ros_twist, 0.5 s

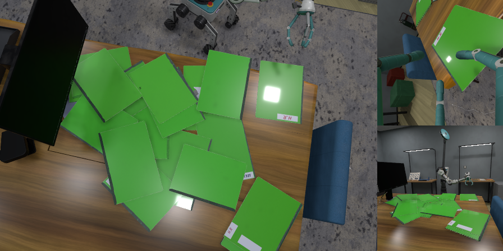R 785 -331 167, 45 -77 -45, -23 39 -89, 64, tips 0 -39 200, 33 20 199, -33 19 199. Base. Camera 766 -1262 1418, -14 20 -97, 81 59 1

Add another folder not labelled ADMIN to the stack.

twist: {linear: {x: -0.044, y: -0.023, z: -0.190}, angular: {x: -0.03, y: -0.01, z: -0.07}}
gripper: {position: 0.065}
thumb: {thumb_x: 0.000, thumb_y: 0.000, thumb_z: 0.000}
index: {index_x: 0.000, index_y: 0.000, index_z: 0.000}
middle: {middle_x: 0.000, middle_y: 0.000, middle_z: 0.000}
cmd_vel: {linear: {x: 0.000, y: 0.000}, angular: {z: 0.000}}
